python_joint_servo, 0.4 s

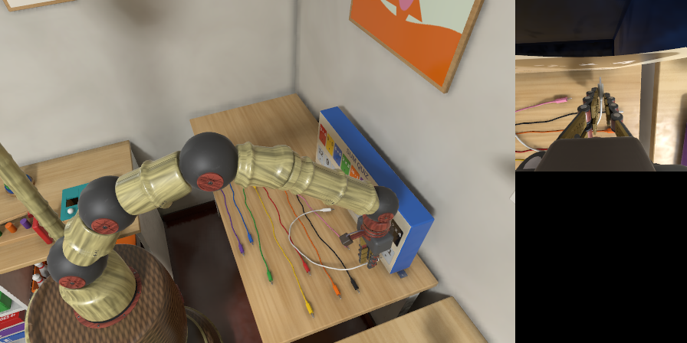R joints 22 37 20 67 1 50 -13, 723 -270 65, 9 -2 -100, -17 -98 0, 11. Torso joints 72. Camera 242 -584 989, 29 62 -72, 88 -48 -6
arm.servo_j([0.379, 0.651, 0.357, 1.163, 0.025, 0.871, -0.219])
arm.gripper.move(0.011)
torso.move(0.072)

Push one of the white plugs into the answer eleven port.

arm.servo_j([0.375, 0.668, 0.352, 1.145, 0.022, 0.872, -0.216])
arm.gripper.move(0.000)
